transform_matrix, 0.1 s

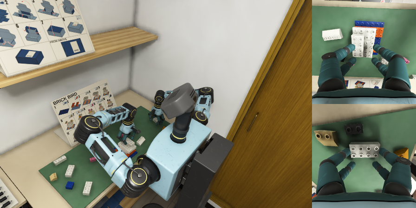R 417 -395 31, 0 0 -100, -99 12 0, 60, tips 19 -36 131, 19 40 131, -19 29 131, -19 -30 131. L 389 -61 110, 0 -1 -100, -3 100 -1, 39, tips 18 27 131, 19 -27 131, -19 -27 131, -19 27 131. Base. Camera -180 582 1027, 43 -68 -59, -78 -61 14
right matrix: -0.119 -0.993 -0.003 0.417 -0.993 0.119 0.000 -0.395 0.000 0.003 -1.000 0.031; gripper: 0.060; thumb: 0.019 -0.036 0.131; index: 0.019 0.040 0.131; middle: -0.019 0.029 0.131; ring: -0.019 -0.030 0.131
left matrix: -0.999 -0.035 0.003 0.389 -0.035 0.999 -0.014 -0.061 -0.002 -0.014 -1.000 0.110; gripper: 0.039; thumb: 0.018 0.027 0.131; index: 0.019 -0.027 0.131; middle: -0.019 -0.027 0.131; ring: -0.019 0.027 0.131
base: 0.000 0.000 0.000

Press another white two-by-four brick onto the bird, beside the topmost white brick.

right matrix: -0.120 -0.993 -0.003 0.417 -0.993 0.120 0.001 -0.395 -0.001 0.003 -1.000 0.030; gripper: 0.042; thumb: 0.019 -0.011 0.125; index: 0.019 0.001 0.120; middle: -0.019 -0.002 0.119; ring: -0.019 0.002 0.119
left matrix: -0.984 -0.180 0.003 0.406 -0.180 0.984 -0.013 -0.010 -0.001 -0.013 -1.000 0.112; gripper: 0.040; thumb: 0.018 0.028 0.131; index: 0.019 -0.028 0.131; ring: -0.019 0.027 0.130
